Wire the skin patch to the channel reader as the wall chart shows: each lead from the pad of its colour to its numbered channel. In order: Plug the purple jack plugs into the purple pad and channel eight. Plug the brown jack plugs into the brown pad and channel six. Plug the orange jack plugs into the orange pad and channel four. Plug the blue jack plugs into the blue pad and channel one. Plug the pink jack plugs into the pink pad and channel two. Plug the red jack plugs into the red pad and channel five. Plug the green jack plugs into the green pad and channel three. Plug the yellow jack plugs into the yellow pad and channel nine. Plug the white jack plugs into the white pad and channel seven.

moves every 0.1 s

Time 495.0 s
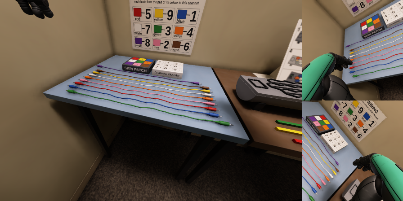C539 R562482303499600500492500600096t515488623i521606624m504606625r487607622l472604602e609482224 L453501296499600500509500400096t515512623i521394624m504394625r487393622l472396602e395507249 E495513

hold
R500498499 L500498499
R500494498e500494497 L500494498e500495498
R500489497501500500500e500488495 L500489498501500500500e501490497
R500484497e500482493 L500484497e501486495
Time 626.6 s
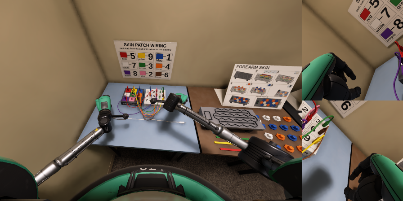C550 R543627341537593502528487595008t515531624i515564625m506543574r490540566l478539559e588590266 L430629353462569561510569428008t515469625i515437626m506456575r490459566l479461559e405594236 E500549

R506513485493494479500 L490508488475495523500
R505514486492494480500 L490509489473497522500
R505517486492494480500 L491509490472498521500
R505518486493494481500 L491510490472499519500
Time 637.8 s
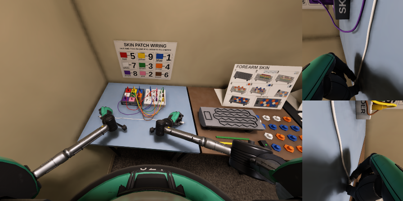C550 R549653329577564498508494600000t514537624i516558626m506544572r490540563l479540557e581594266 L418653339424565509492505400000t514464624i516443626m506456572r490460563l479461557e406593245 E500549

Ri502486495m500500497r500500497l501501498 L500502499t502488496m500500497l501499498
Rm500500497l500500498 Lm500500497r500500497l500500498
Rm500500497r500500497l500500498
R500500500m500500497r500500497l500500498 L500500500m500500497r500499497l500500498
R497493502 L502493502
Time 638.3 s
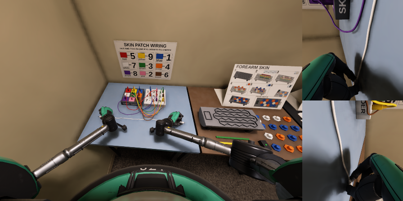C550 R549653329577564498508494600000t514537624i516558626m506544568r491540559l479540554e581593266 L418653339424565509492505400000t514464624i516443626m506455568r490459559l479460554e406593245 E500549

R494482505500501502500m500500497r500501498l500501498 L504483505500499499500m500500497r500499498l500499498
R489469510504504507500t501508498i501490497m500500497l500501498 L507470509502498493500t502491498i502510497m500500497r500499498l500499498
R485462513508507512500t501505499i501494498r499501499 L510462513503496486500t501494499i501507498
R482459516512510518500r499502500 L511459517504494479500r499499500l500499500
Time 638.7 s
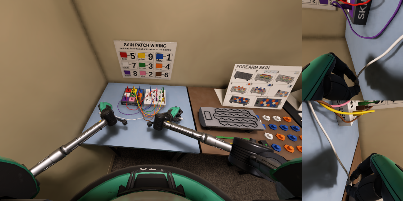C550 R544642333570571498513490599000t514536624i516558626m506544564r490541557l478541552e581592268 L421642342431572509496508400001t514465625i516443626m506455564r490458557l478459552e404592246 E500549

R481461519514513521500m500500501l500500501 L511461520505493475500t501492498m500500501e497495509
R480464521515514523500t501507498r500501501 L512463522506492473500t501493498i501506498r500500501l500500501
R479467521516514524500e490500506 L513466523506492472500r500500501
R479471520516514524500 L513469524506492472500r500500501l501501501
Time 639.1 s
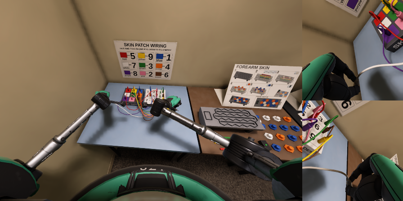C550 R535627341543590504538478590000t514536624i516558625m506544565r490542558l478541552e577592270 L427628351462592509511514402001t514465625i516443626m506455565r490458558l478459552e405591250 E500549

R478474520516513524500 L513472524506492472500i501507498
R477477520517513524500l501500501 L513476525506492472500
R477480520517514525500t501509498i501492498l501500500 L514479525506492472500
R477484519516514525500t502510497i502491497m500500499r500500499l500500499 L514482526506492472500
